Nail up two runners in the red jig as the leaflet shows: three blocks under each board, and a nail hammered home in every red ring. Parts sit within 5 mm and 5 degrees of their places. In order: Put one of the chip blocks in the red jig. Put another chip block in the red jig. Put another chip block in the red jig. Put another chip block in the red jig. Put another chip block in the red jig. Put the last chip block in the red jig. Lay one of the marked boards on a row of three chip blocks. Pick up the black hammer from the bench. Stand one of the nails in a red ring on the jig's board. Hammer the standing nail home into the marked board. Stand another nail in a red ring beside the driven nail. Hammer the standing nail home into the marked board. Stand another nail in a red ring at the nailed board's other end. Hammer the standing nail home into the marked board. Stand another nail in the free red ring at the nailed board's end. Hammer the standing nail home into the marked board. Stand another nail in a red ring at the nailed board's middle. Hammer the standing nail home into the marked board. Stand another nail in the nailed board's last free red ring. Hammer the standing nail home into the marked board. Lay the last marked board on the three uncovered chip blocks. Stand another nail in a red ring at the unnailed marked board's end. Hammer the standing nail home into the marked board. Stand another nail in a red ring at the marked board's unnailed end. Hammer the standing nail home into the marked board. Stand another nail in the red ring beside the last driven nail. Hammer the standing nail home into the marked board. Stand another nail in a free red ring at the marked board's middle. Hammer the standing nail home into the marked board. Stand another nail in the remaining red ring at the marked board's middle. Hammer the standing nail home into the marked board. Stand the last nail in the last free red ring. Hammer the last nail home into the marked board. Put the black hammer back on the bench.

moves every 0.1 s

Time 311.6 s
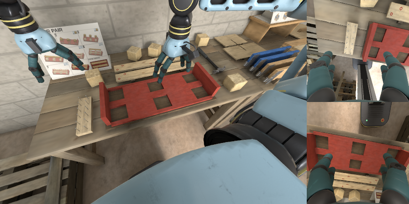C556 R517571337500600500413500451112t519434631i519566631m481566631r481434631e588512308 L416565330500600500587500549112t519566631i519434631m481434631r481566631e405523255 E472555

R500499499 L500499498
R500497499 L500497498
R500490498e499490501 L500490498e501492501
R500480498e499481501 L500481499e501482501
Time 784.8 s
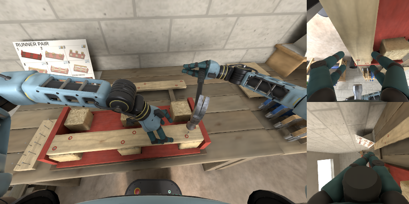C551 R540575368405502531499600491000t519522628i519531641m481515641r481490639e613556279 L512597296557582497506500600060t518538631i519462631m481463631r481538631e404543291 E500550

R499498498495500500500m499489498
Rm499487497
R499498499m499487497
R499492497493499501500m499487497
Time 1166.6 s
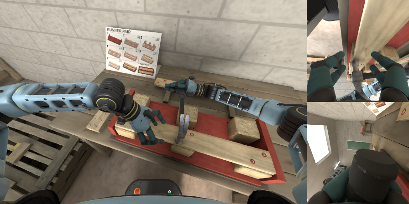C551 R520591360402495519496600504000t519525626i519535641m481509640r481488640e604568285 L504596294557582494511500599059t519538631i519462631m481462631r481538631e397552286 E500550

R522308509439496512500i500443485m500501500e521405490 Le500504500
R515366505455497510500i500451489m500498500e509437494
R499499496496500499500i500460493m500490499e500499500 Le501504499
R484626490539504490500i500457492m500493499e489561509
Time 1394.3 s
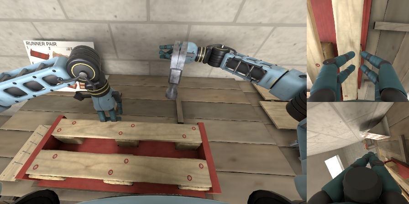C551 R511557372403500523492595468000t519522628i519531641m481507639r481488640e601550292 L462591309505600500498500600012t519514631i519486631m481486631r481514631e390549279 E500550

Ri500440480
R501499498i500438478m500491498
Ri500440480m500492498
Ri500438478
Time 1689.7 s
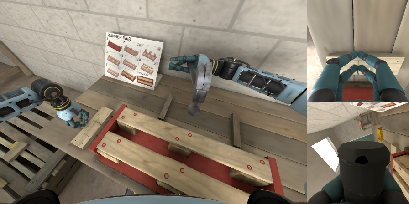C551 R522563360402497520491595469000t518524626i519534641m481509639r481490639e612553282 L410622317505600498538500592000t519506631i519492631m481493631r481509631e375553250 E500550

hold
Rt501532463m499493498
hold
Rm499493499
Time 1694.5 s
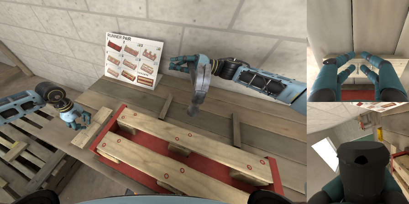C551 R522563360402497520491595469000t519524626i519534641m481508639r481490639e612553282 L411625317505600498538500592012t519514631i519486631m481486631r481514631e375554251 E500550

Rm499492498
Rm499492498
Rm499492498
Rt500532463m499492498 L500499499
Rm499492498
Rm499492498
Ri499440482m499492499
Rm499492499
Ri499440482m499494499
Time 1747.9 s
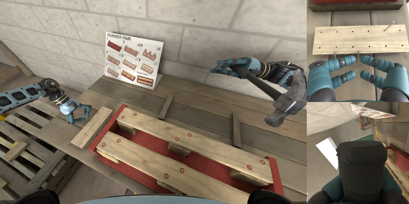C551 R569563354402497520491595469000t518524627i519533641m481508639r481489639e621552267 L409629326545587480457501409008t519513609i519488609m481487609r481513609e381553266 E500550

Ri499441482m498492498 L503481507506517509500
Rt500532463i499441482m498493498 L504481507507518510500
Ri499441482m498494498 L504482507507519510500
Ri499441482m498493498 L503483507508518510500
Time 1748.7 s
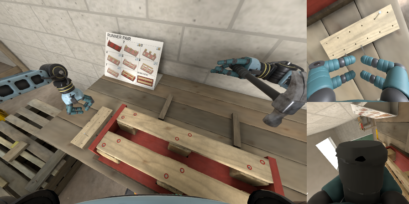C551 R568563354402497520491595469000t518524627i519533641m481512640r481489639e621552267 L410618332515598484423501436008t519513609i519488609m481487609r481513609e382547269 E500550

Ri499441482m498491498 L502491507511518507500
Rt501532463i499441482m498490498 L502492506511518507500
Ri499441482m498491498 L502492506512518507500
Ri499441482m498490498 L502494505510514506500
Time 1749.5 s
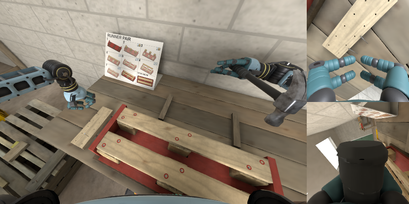C551 R568563354402497520491595469000t519524627i519533641m481512640r481489639e621552267 L411615336500600500408500462008t519513609i519488609m481487609r481513609e381545267 E500550

Ri499441482m498487497
Ri499441482m498488497 Lt500502503i500498503m500498503r500502503
Ri499441482m498488497 Lt500512514i500487514m500488514r500512514
Rt499532463i499441482m498489497 Lt500530521i500467522m500468522r500532522
Ri499441482m498490497 Lt500543518i500454519m500455519r500545519
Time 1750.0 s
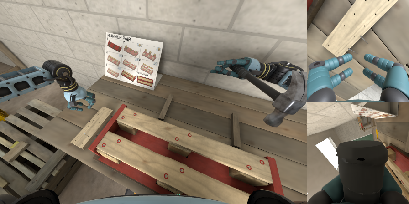C551 R568563354402497520491595469000t519524627i519533641m481509639r481489639e621552267 L411615337500600500408500461034t518526624i519476622m481476622r481524622e381545267 E500550

Ri499441482m498491498 Lt500537508i500460509m500460509r500540509
Ri499441482m498491498 Lt500521501i500477502m500477502r500523502
Rm500492498 Lt500511499i500488499m500488499r500512499
Rt500531464i500442481m500492498 Lt500505499r500506499
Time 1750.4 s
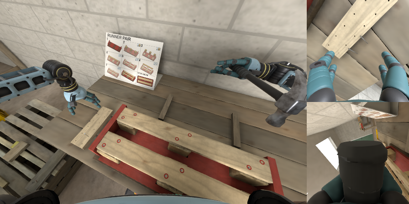C551 R569563354402497520491595469000t518524627i519533641m481509639r481489639e621552267 L411615337500600500408500461110t518564632i519437632m481437632r481563632e381545267 E500550

Li500497499m500497499
Rm500493498 L499500498500512500500t500488499i500511499m500511499r500489499
Ri500442480 L498500498500532500500t500488500
Rt500531464i500460492 L498500497500550500500t500489499i500511499m500511499r500489499
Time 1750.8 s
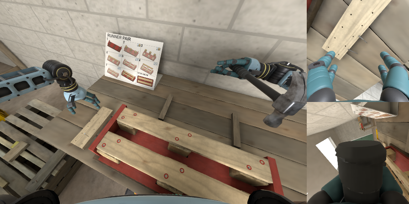C551 R568563354402497520491595469000t518524626i519533641m481508639r481489639e621552267 L411615336500600500403500475097t518556631i519443631m481443632r481557632e381545267 E500550

Ri500478498m500492498 L498500498500560500500t500489500i500511500m500511500r500489500
Rt500531464i500481499 L499500498500562500500t500488500i500512500m500512500r500488500e501498501
Rt500530464i500480500m498492498 L500500499500563500500t500488500i500512500m500512500r500488500
Rm498493498 L500499499500563500500t500489500i500512500m500511500r500488500
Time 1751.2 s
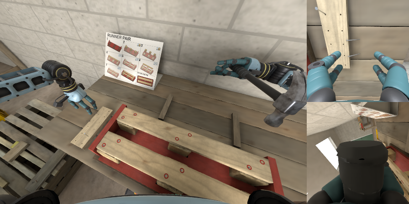C551 R568563354402497520491595469000t518529623i519542640m481508639r481489639e621552267 L411615336500600500411500546071t518543631i519455631m481456631r481545631e381545266 E500550

Ri500473500m498493499 L500499499500563500500t500488500i500512500m500512500r500488500
Rt500526467i500469500m498493499 L499499498500563500500t500488500i500512500m500512500r500488500
Rt500526468i500465499m498493499 L499500498500563500500t500488500i500512500m500512500r500488500
Rt500526469i500462498m498493499 L499500499500552501500t500488500i500512500m500512500r500488500e501497501
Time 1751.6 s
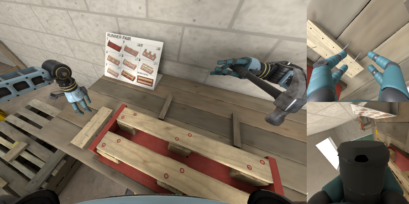C551 R569563354402497520491595469000t518529622i519543640m481513640r481489639e621552267 L411615336500600500469500595043t518528631i519469631m481469631r481531631e381546266 E500550

Rt500526468i500459498m498493499 L500501500501533503500t500488500i500512500m500512500r500488500
Rt500526469i500455496m498492498 L499502501501518506500t500494500i500512500m500513500r500487500
Rt500527469i500454495m498490498 L499504502502511510500t500494500i500505500m500506500r500494500
Ri500451493m498489498 L498506502503511513500i500506500m500506500r500494500
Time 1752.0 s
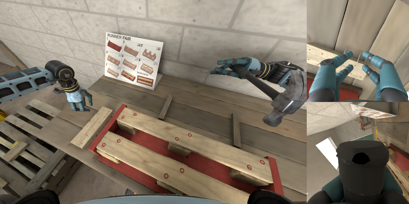C551 R568563354402497520491595469000t518527624i519539641m481514640r481489639e621552267 L410616337494600501501499600019t518517631i519482631m481482631r481518631e382545268 E500550

Rt500528469i500449492m498487497 L499507503503512515500t500496498i500505498m500505498r500495498
Ri500447490m498486497 L498508503503513515500t500491496i500513495m500513495r500487495
Ri500446488m498486497 L499507503503513516500t501500500i500501500m500501500r500499500
Ri500445487m498487497 L498508503504513516500t500502501
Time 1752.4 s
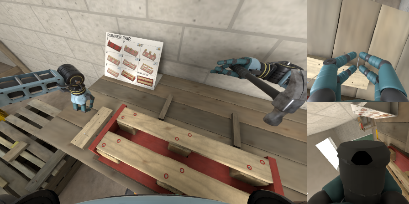C551 R568563354402497520491595469000t518524626i519535641m481512640r481489639e621552267 L409618338476597506517498599004t519510629i519490629m481490629r481510629e384544271 E500550

Ri500443486m498487497 L499507503504513516500t500504502
Ri500443485m498488497 L498508503503513515500
Rt501531466i500443485m498488497 L499508502503512514500
Rt501531465i500442484m498488497 L500510501502510512500
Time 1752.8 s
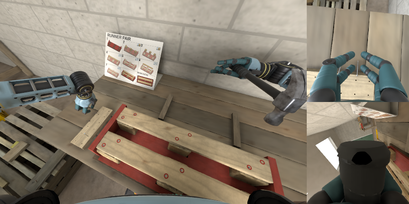C551 R568563354402497520491595469000t519524626i519534641m481510640r481489639e621552267 L409621340460590515532499595012t519514631i519486631m481486631r481514631e386544275 E500550

Rm498489497 L503512498502506508500
Ri500441483m498489497 L504512497501503504500
Rt500532464m498490497
Rm498490497
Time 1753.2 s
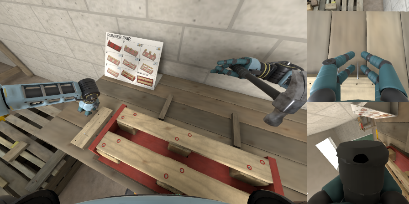C551 R568563354402497520491595469000t519524626i519534641m481508639r481489639e621552267 L410625340454587518538500593012t519514631i519486631m481486631r481514631e388545277 E500550

Rm498490497
Ri500441482m498493498
Rt500532464m498494499
Ri500441482m498494499 L500500499
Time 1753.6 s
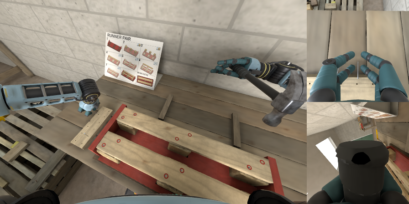C551 R568563354402497520491595469000t519524627i519533641m481509639r481489639e621552267 L410625340454587518538500593012t519514631i519486631m481486631r481514631e388546277 E500550

Rm498493499 L500501499
Rm498492498 L501503498
Rm498490498 L502505497
Rm498490498 L503507497
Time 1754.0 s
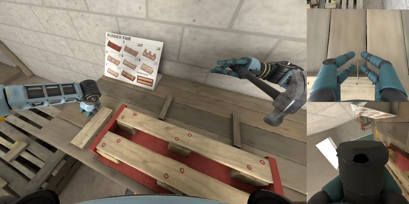C551 R568563354402497520491595469000t519523627i519533641m481512640r481489639e621552267 L411626340454587518538500593012t519514631i519486631m481486631r481514631e389546278 E500550

Rm498490498 L504508497
Rm498491498 L503507498
Rm498490498
Rm498489498
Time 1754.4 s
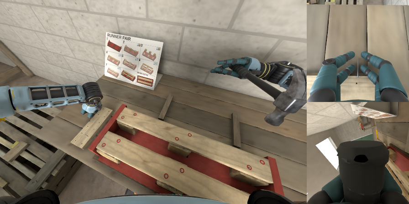C551 R568563354402497520491595469000t519523627i519533641m481514640r481489639e621552267 L412629339454587518538500593012t519514631i519486631m481486631r481514631e389547279 E500550

Rm498488498
Rm498488497
Rm498488497
Rm498488497
Rm498487496
Rm498488497 Lt500495500i500504500m500505500r500495500
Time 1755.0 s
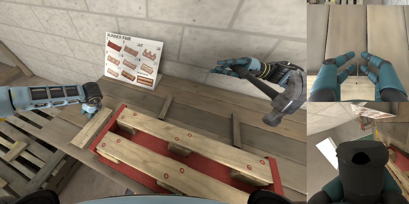C551 R568563354402497520491595469000t519523627i519533641m481509639r481489639e621552267 L412629339454587518538500593012t519514631i519486631m481486631r481514631e389547279 E500550

Rm498488496
Rm498488496 Lt500495500i500505500m500505500r500495500
Rm498489497 Lt500495500i500505500m500505500r500495500
Rm498491498 Lt500495500i500504500m500505500r500495500
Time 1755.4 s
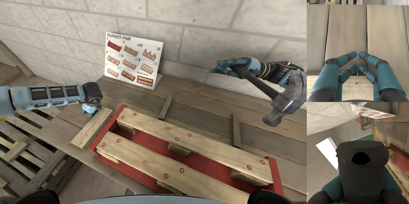C551 R568563354402497520491595469000t519523627i519533641m481505638r481489639e621552267 L412629339454587518538500593001t519508631i519490631m481491631r481509631e389547279 E500550

Rm498492498 Lt500496500i500505500m500505500r500495500
Rm498492498 Lt500499500i500501500m500502499r500498499
Rm498492498 Lt500499499i500502499m500503498r500497498
Rm498493498
Rm498493499 Lt500499499
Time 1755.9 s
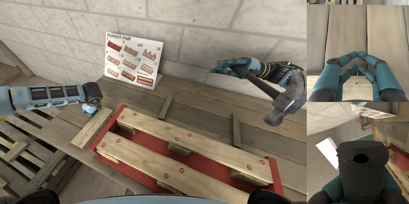C551 R568563354402497520491595469000t519523627i519533641m481508639r481489639e621552267 L412629339454587518538500593000t519506631i519492631m481492631r481508631e389547279 E500550

Rm498493499
Rm498494499
Rm498493499 L499499499
Rt499532464m498490498 L499497499
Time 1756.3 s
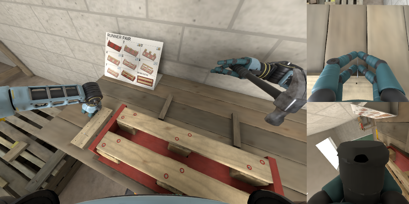C551 R568563354402497520491595469000t519523627i519533641m481514640r481489639e621552267 L412628339454587518538500593000t519506631i519492631m481492631r481508631e389547279 E500550

Rm498489498 L498494499
Rm498488497 L497491499
Rm498488497 L496489500
Rt500532464m498488497 L496488500
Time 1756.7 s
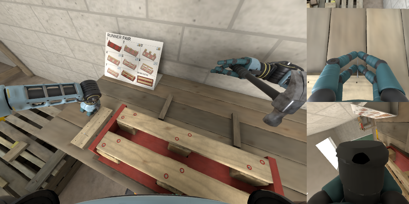C551 R568563354402497520491595469000t518523627i519533641m481511640r481489639e621552267 L411625340454587519538500593000t519506631i519492631m481492631r481508631e389546278 E500550

Rm498490498 L497490500
Rm498491498 L498494499
Rm498491498
Rm498490498 L499499499
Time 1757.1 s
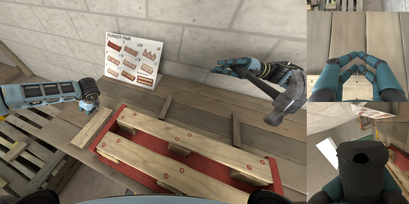C551 R568563354402497520491595469000t518523627i519533641m481511640r481489639e621552267 L411623340454587518538500593000t519506631i519492631m481492631r481508631e388545277 E500550

Rm498490498
Rt501532464m498490497
Rm498491498
Rm498490498 L499499499500500499500
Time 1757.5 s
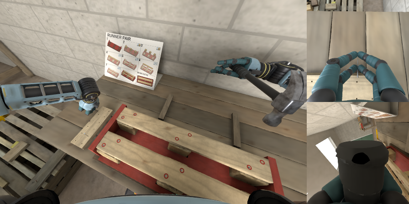C551 R568563354402497520491595469000t519523627i519533641m481511640r481489639e621552267 L410623340454587518538500593000t519506631i519492631m481492631r481508631e388545277 E500550

Rm498490497 L501496499499500497500
Rm498489497 L502492498498500494500
Rm498489497 L504486497496500489500
Rm498490497 L506481496493500484500
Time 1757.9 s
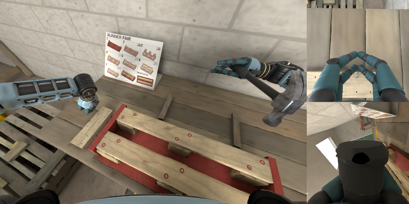C551 R568563354402497520491595469000t519523627i519533641m481508639r481489639e621552267 L412620339462591516538500593000t519506631i519492631m481492631r481508631e387545275 E500550

Rm498490497 L507477496492500481500
Rt500532464m498490497 L508475496491500480500
Rm498491498 L508475497491500479500
Rm498492498 L508475496491500479500e496495493
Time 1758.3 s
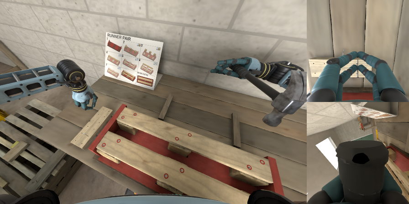C551 R568563354402497520491595469000t519523627i519533641m481507639r481489639e621552267 L416612338486599506538500593000t519506631i519492631m481492631r481508631e384543271 E500550

Rm498492498 L508475496491500479500e497494494
Rm498493498 L508475496492500479500
Rm498493499 L509476496491500479500
Rm498493499 L509476496491500480500
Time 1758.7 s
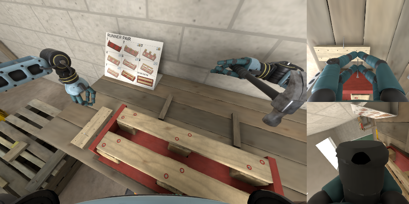C551 R568563354402497520491595469000t519523627i519533641m481510640r481489639e621552267 L419604337511599496538500593000t519506631i519492631m481492631r481508631e383542269 E500550

Rm498494499 L512478494492500481500
Rm498493499 L517480492493500482500
Rm498490498 L527485487495499486500
Rm498489498 L538489481496498490500
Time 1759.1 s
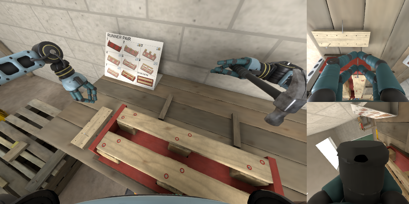C551 R568563354402497520491595469000t519523627i519533641m481514640r481489639e621552267 L427597334530595489537499593000t519506631i519492631m481492631r481508631e383542268 E500550

Rm498489497 L548494476497497494500
Rm498488497 L554496473498497495500
Rm498488497 L556498472498497496500
R498498499t499532464m498489497 L557498471499497496500e506495508
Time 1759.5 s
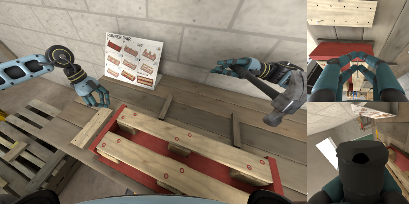C551 R568563354402497520491595469000t519523627i519533641m481511640r481489639e621552267 L446596326536593488534500594000t519506631i519492631m481492631r481508631e383543269 E500550

R493498499m498490498 L557498471499497497500
R486498500m498490498 L558498471499497497500
R476498501m498491498 L558498471499497497500
R467498503t500532464m498490497 L558499471499497496500
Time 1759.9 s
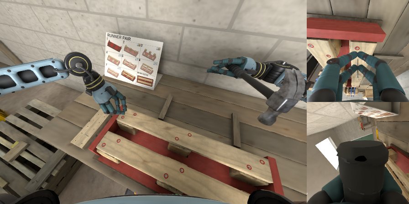C551 R563563355402497520491595469000t518523627i519533641m481511640r481489639e621552268 L467595317539591488531500595000t519506631i519492631m481492631r481508631e386540273 E500550

R461498504m498490497 L557498471499496496500
R458498504m498491498 L557498470499496496500e522491523
R458498504m498489497 L557498470499497496500e527488525
R458498503m498489497 L558499471499497496500
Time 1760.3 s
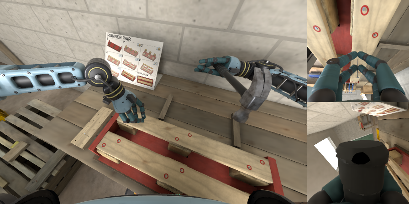C551 R551563357402497520491595469000t518523627i519533641m481509639r481489639e619553271 L485595308542590488527500596000t519506631i519492631m481492631r481508631e393537281 E500550

R459498503m498490498 L558499471499497496500
R458498503t501532464m498490498 L557499471499496496500
R458498504m498492498e490500515 L554500472
R458498504495501499500m498492498e488499518 L550502474500497497500
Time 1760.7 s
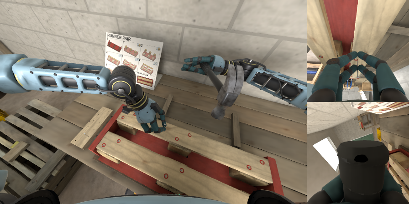C551 R535563358402497520491595469000t519523627i519533641m481510640r481489639e616553275 L507595298545588489523501597000t519506631i519492631m481492631r481508631e406533291 E500550

R458498504m498492498e487499518 L540509479
R460498503m498492498e488498516 L529514484500499498500
R471498501m498491498e490498513 L516512490
Rm498491498e495496507 L507507495
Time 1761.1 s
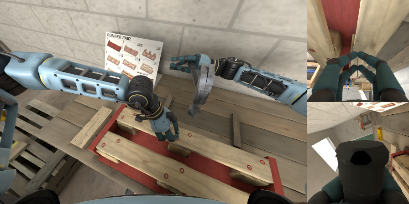C551 R522563360402497520491595469000t519523627i519533641m481511640r481489639e612554281 L518598294547588489522501598000t519506631i519492631m481492631r481508631e417532296 E500550

Rt500532464m498491498
Rm498491498
Rm498491498
R499499499m498491498
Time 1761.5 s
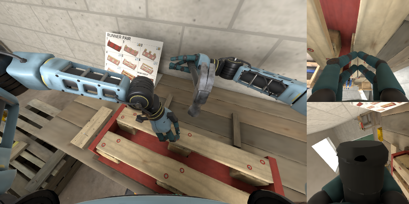C551 R522562360402497521491595469000t519523627i519533641m481511640r481489639e612553281 L518598294547588489522500598000t519506631i519492631m481492631r481508631e418532296 E500550

Rm498491498
R498499499m498491498 L498500499
R497499499m498490498 L498500499
Rm498490498
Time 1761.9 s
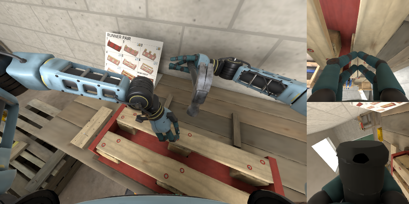C551 R522563360402497521491595469000t519523627i519533641m481512640r481489639e612553281 L518598294547588489522500598000t519506631i519492631m481492631r481508631e417532296 E500550

Rm498489498
Rm498491498
Rm498490498
Rm498489498
Rm498489498
Rm498489497
Rt499532464m498489497
Rm498488497
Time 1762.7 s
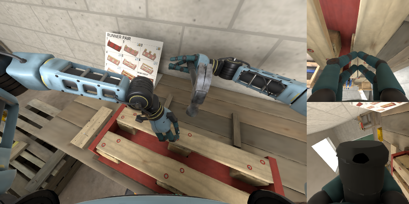C551 R522563360402497521491595469000t519523627i519533641m481512640r481489639e612553281 L518598294547588489522500598000t519506631i519492631m481492631r481508631e417532296 E500550

Rm498488497
Rm498489497 L499500499
Rt500532464m498490497 L500502499
Rm498491498 L501504499501500499500
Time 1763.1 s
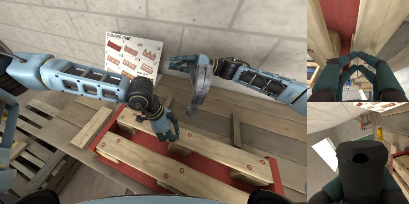C551 R522563360402497521491595469000t518523627i519533641m481507638r481489639e612553281 L518599294547588489522500598000t519506631i519492631m481492631r481508631e417532296 E500550

Rm498492498 L502506499
Rm498492498 L502507498502500500500
Rm498491498 L501507498
Rm498492498 L500505499
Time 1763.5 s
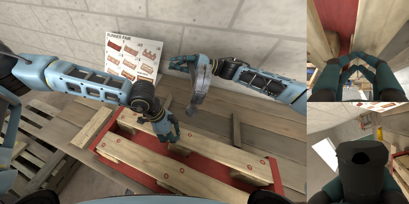C551 R522563360402497521491595469000t518523627i519533641m481508639r481489639e612553281 L519601294547588491522499598000t519506631i519492631m481492631r481508631e419533297 E500550

Rm498492498 L499503499
Rt501532464m498491498
Rm498491498
Rm498491498
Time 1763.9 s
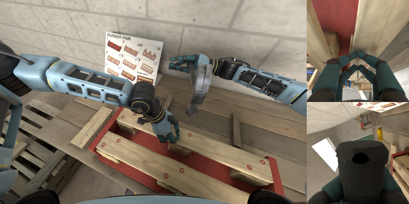C551 R522563360402497521491595469000t519523627i519533641m481510640r481489639e612553281 L519602294547588491522499598000t519506631i519493631m481492631r481508631e419533297 E500550

Rm498491498
Rm498490498
Rm498490498
Rm498489497
Rm498487497
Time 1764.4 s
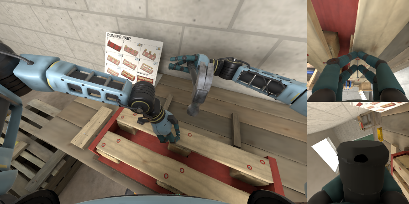C551 R522563360402497521491595469000t519523627i519533641m481512640r481489639e612553281 L519602294547588491522499598000t519506631i519493631m481492631r481508631e419533297 E500550

Rt500532464m498488497
R499499499m498489497
R500501499496499497500m498489497
R500528499504500494500m498490498e496509504
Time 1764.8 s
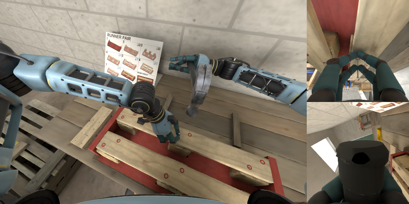C551 R522564360402498520492595470000t519523627i519533641m481508639r481489639e612553281 L519602294547588491522499598000t519506631i519493631m481492631r481508631e419533297 E500550

R496591501526501490500m498491498e485541510
R495610500532501489500m498492498e481552510
R498538498508501496500m498492498e494515505
R502447497480500503500m498493498e509471497
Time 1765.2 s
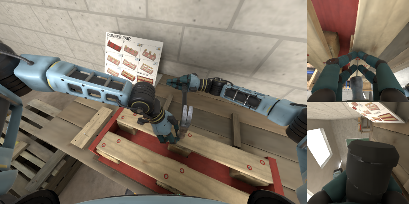C551 R521587360402500521498600492000t519524627i519533641m481505639r481489639e607566283 L519602294547588491522499598000t519506631i519492631m481491631r481507631e419533296 E500550

R503411495470500505500m498494498r500502500e515454493
R502429495474499505500m498494498r500501500e508466496
R500462498483499502500m498495499e502479500 L499500499500500499500
Rm498496499e499490501
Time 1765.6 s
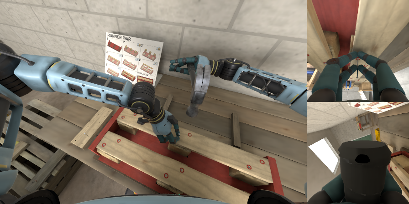C551 R522565360402500520494595469000t519524627i519533641m481508639r481490639e612553282 L519602294547588491522499598000t519506631i519493631m481492631r481507631e419533297 E500550

Rm498495499r500499500
Rm498495499
Rt499532464m498495499
Rm498495499
Rm498494499
